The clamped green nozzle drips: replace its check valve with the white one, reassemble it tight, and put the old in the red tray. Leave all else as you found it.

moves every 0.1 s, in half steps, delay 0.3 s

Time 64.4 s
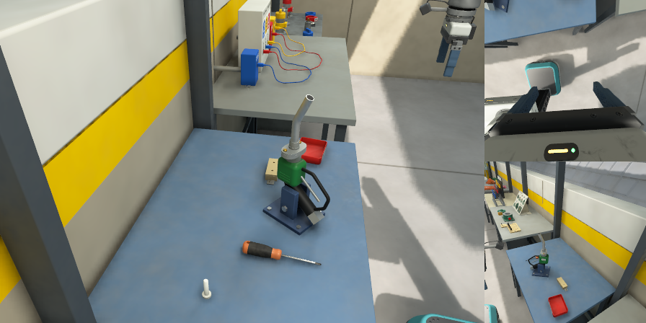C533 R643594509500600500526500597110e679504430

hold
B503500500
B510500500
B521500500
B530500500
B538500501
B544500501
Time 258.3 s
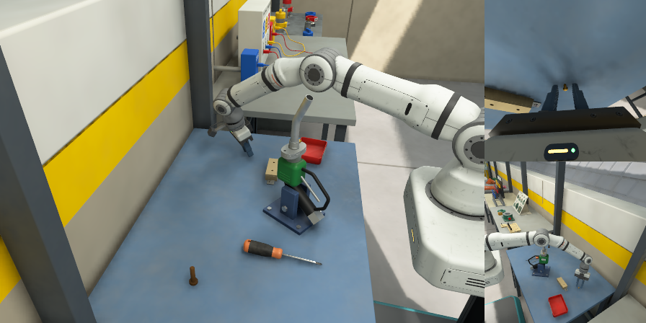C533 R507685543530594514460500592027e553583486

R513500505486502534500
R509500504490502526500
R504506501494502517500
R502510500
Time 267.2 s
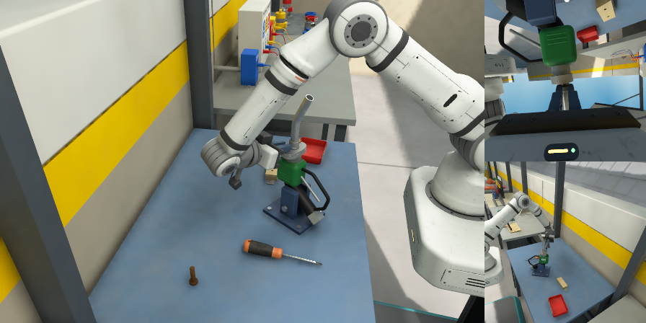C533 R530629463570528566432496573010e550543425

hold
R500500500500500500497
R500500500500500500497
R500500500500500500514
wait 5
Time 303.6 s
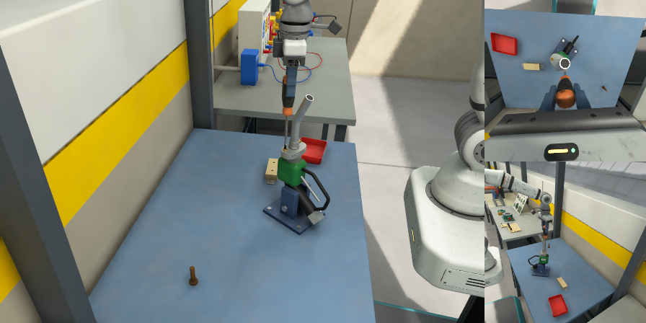C533 R529592462501600500495500400033e612503432

R498492500500492500500
R500490500500450500500
R500494500500406500500
R500498502500384500500
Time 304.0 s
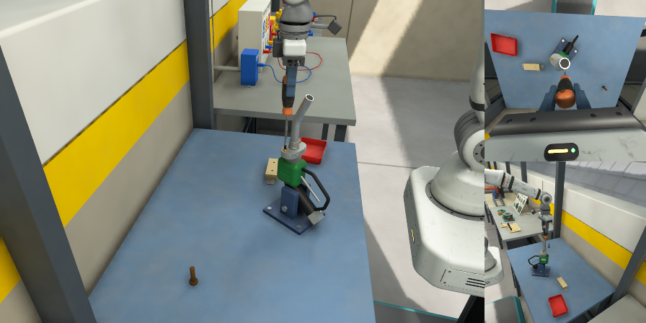C533 R528591462501600500496500400033e612503432

R500500502500378500500
R502500500500378500500
R502498500500378500500
R502498500500378500500
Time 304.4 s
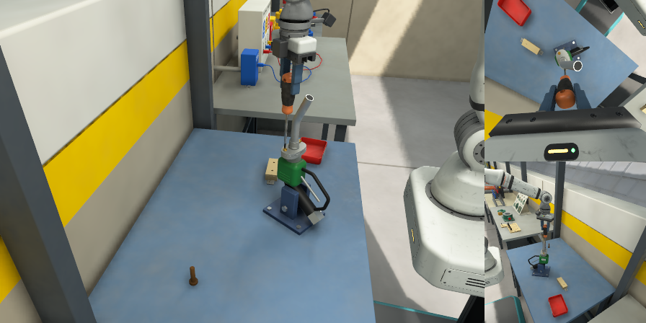C533 R528591462500600500565500424033e612503432

R500500502500376500500
R500500502500376500500
R498498500500378498500
R498498500500378498500
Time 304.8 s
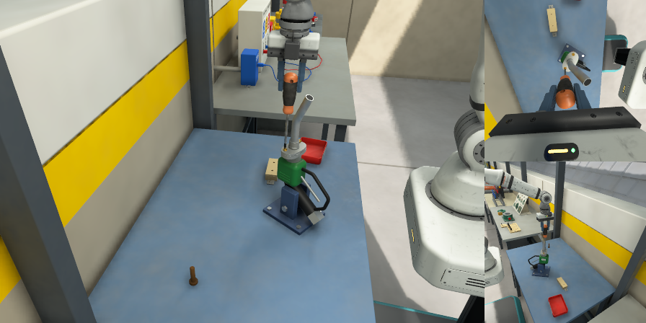C533 R529591462500600500600500502033e612503432

R500500500500376500500
R500500500500376500500
R500500500500378500500
R498500500500378500500
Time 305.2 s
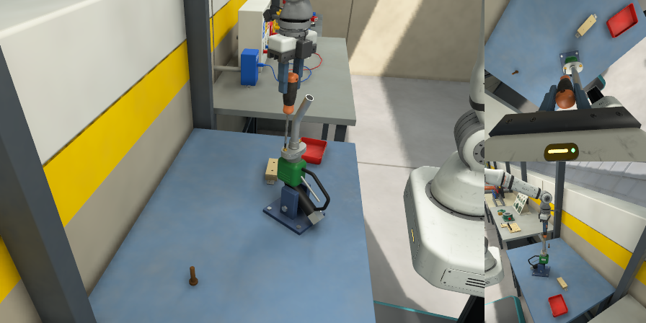C533 R528590462500600500562500579033e612503432

R500500500500378500500
R500498500500376500500
R500498500500376500500
R500500498502378500500
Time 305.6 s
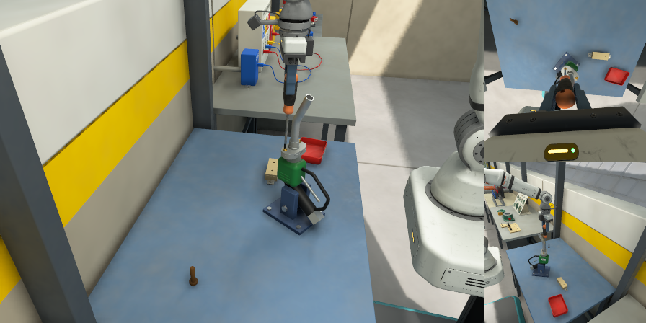C533 R528591462500600500479500598033e612503433

R501500496502378500500
R500500498500378500500
R502498500500376500500
R501500502500376500500
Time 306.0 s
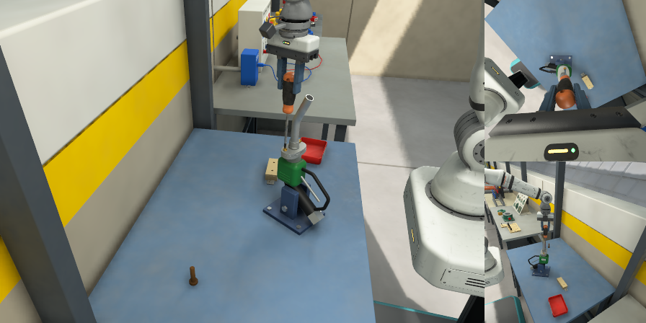C533 R528591462500600500411500546033e612503432

R502498500500378500500
R500500500500378500500
R500502500500386500500
R500502500500426500500
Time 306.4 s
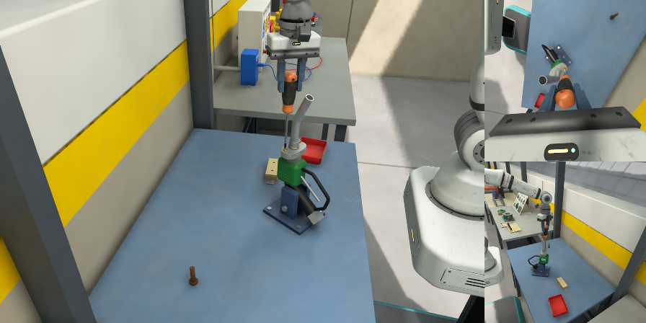C533 R528590462500600500408500461033e612503432

R500500500500470500500
R500500500
hold
hold
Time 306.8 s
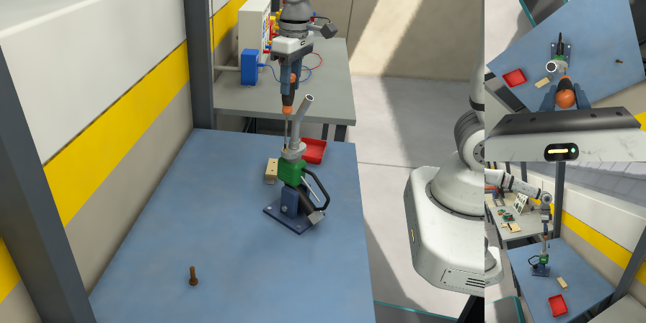C533 R528591462500600500442500418033e612503432

R500504500
R500510500500502500500
R500512500500516500500
R498512500500532500500
R498510500500552500500
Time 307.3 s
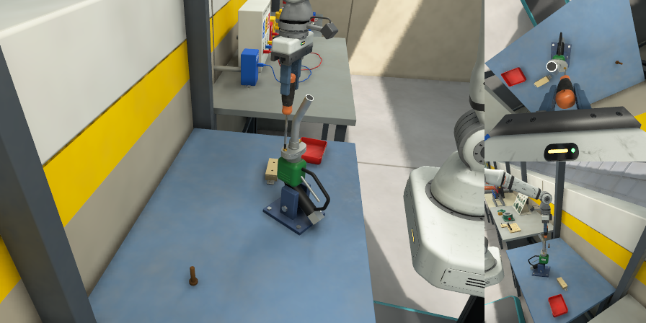C533 R528591462501600500442500418033e611503433

R498510500500568500500
R498508500500578500500
R498508500500580500500
R498508500500578500500
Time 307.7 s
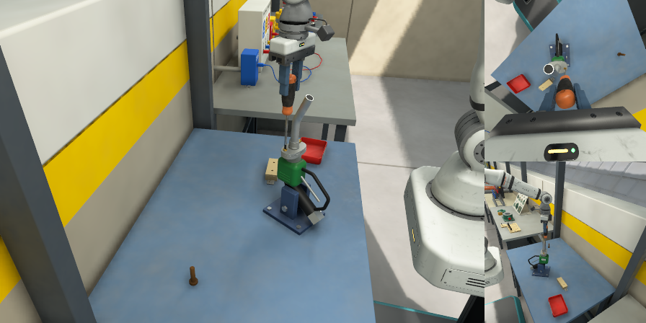C533 R528591462501600500422500437033e611503433

R502508500500578502500
R502508500500578502500
R498508500500580500500
R494508499500580498500
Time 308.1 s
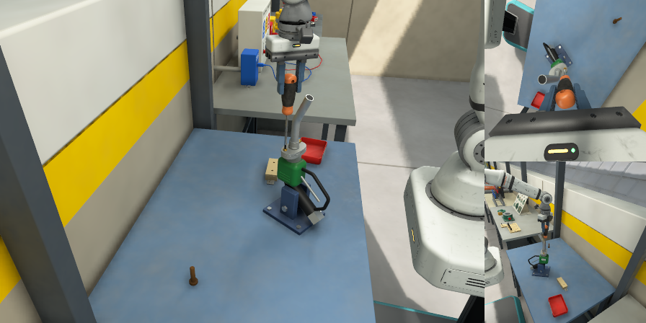C533 R528591462501600500401501488033e611503433

R498508500500578500500
R500506500500578502500
R500506500500580502500
R497508503498580500500
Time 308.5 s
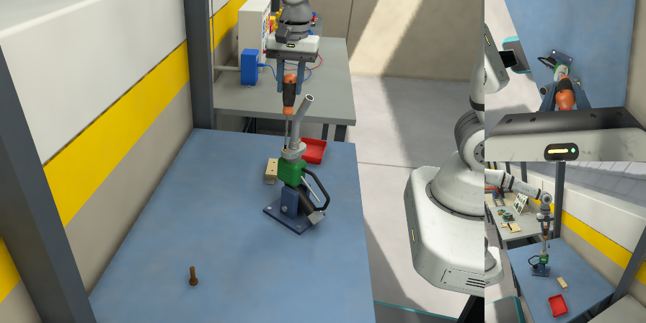C533 R528591462501600500409501542033e611504433

R497508503498578500500
R502508500500578502500
R502508499501580502500
R498504500500580500500
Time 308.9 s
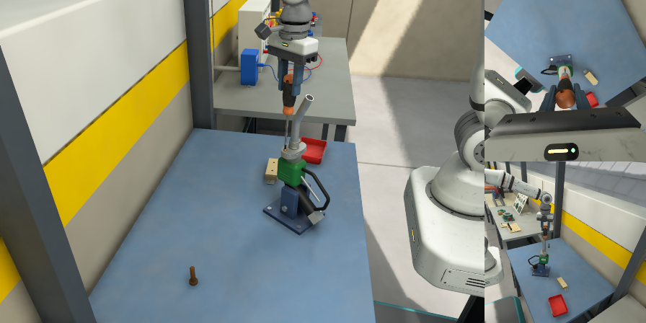C533 R528591462501600500446501584033e611504433

R498504501498578500500
R498506501498578500500
R502506500500578502500
R502508500500580502500
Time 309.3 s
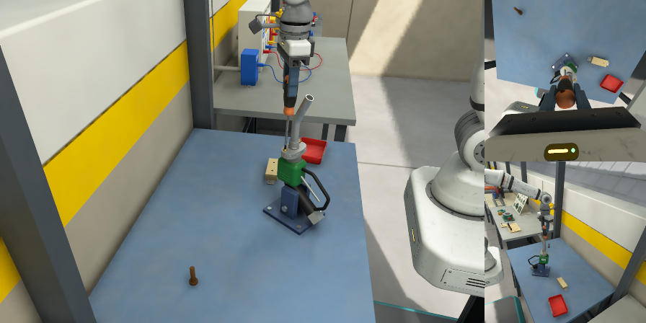C533 R528592462501600500499500600033e611504433

R498508500500580500500
R498508500500578500500
R498508500500578500500
R502506500500580502500
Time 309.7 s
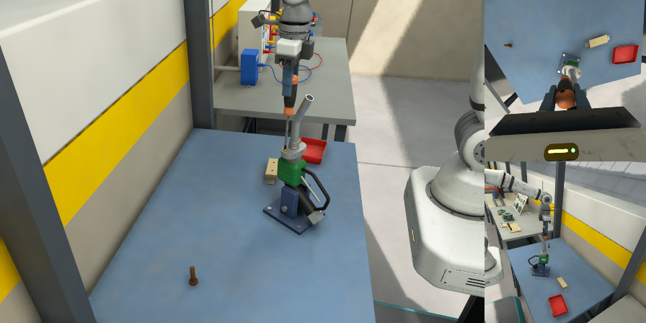C533 R528592462500600500552500586033e611503433

R502506500500580502500
R502506500500578502500
R498506500500578500500
R498508500500578500500
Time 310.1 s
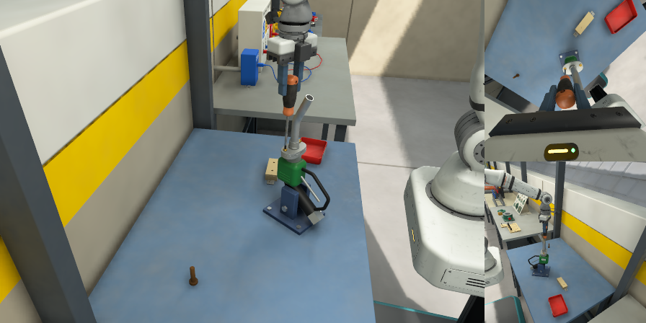C533 R529592462500600500589500545033e611503433

R498508500500580500500
R502508500500580502500
R502506500500578502500
R498506500500578500500
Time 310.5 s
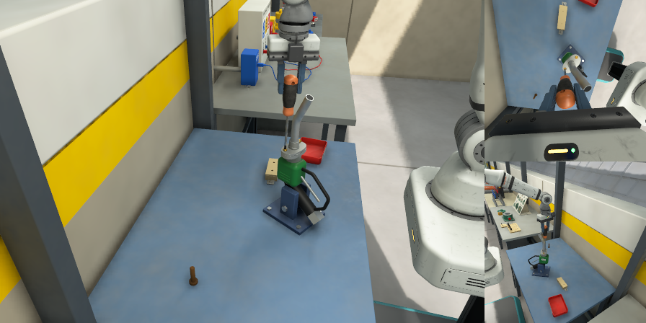C533 R529592462501600500600499491033e611503433

R499506498500578500500
R498508500500580500500
R500508500500580502500
R500508500500578502500
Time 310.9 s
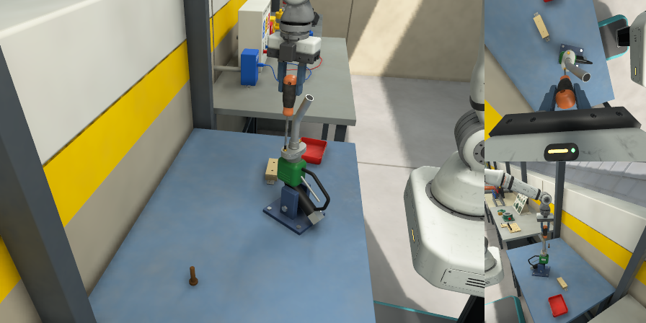C533 R529592462501600500580499440033e611503433

R498508500500578500500
R498506500500580500500
R498508500500574500500
R498508500500548500500
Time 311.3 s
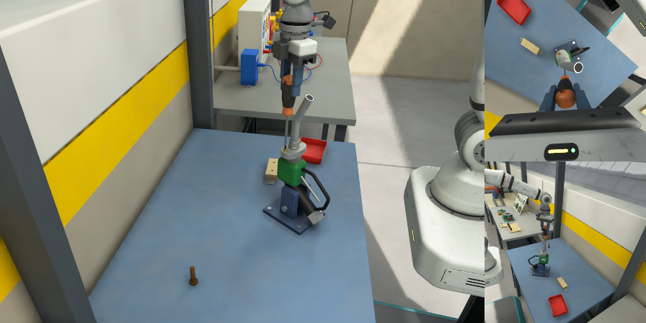C533 R529592462500600500536500407033e612503433

hold
hold
hold
R500498500
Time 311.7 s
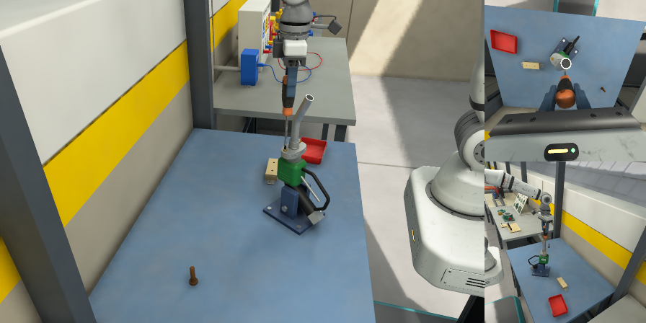C533 R529592462501600500495500400033e611503433

R502490500500492502500
R502488500500452502500
R500492500500408500500
R500498502500384500500
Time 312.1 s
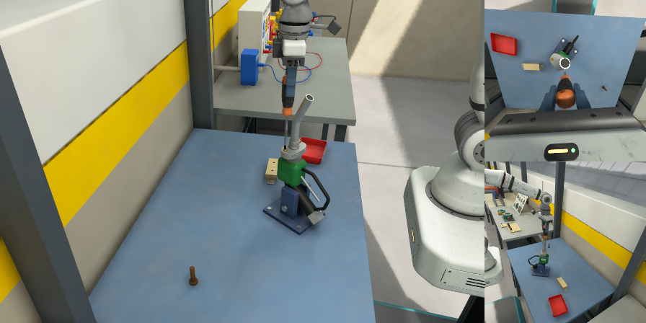C533 R529591462501600500497500400033e612503432

R500500502500378500500
R500500502500376500500
R500500502500376500500
R500500502500378500500
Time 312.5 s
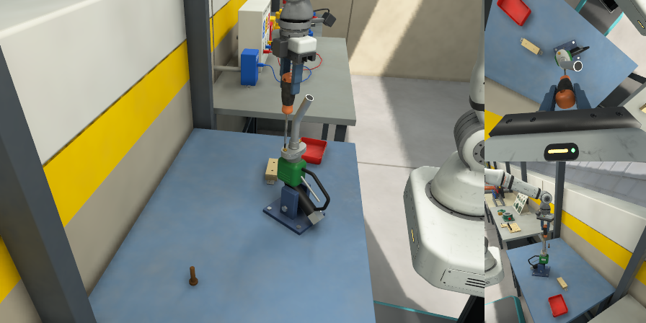C533 R529590462500600500565500424033e612503432

R500500500500378500500
R500498500500378500500
R498500500500378500500
R500500500500378500500
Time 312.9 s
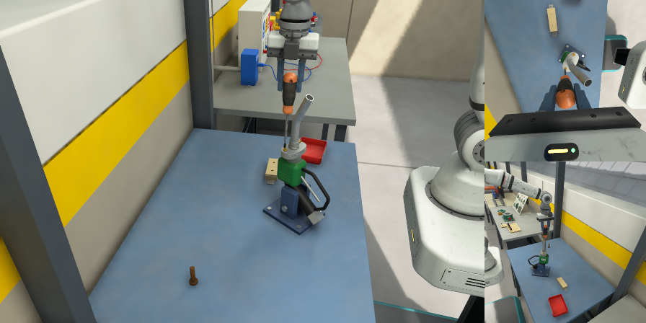C533 R529590462500600500600500502033e612503433

R500500500500376500500
R500498498502376500500
R500500498502378500500
R500500500500378500500
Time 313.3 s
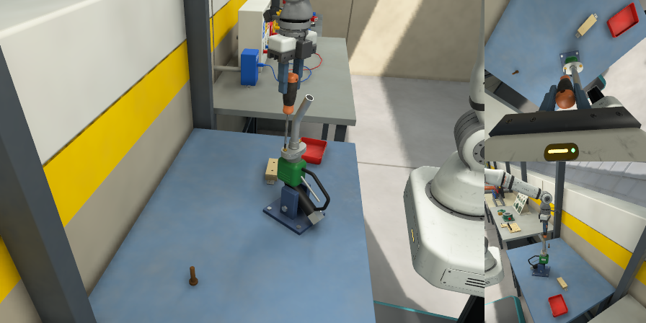C533 R528590462500600499562500578033e612503433

R497498497500378498500
R496498499500378498500
R500500498500376500500
R502500499500376500500
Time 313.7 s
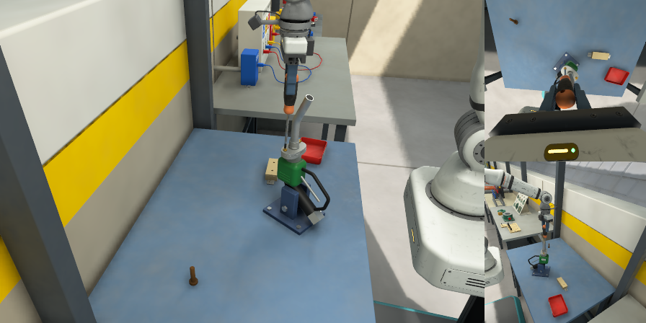C533 R528590462500600500479500598033e611503433

R500500500500378500500
R500500500500378500500
R502500499500378500500
R502498499500378500500
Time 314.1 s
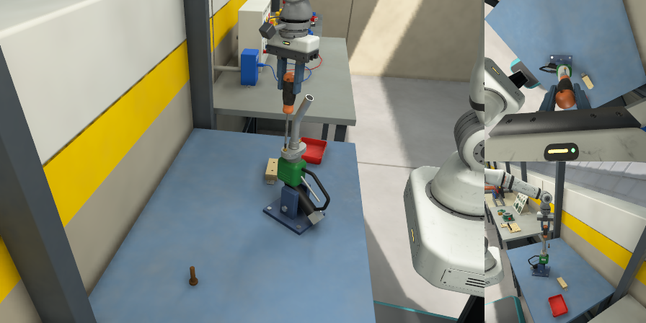C533 R528590462501600500411500546033e611503432

R500498498500376500500
R500500500500376500500
R502502500500386500500
R502502500500426500500
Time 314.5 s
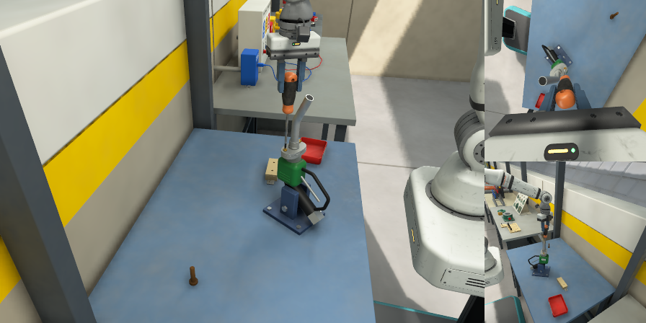C533 R528590462501600500408500461033e612503432

hold
hold
R500498500500500500500
R500500500
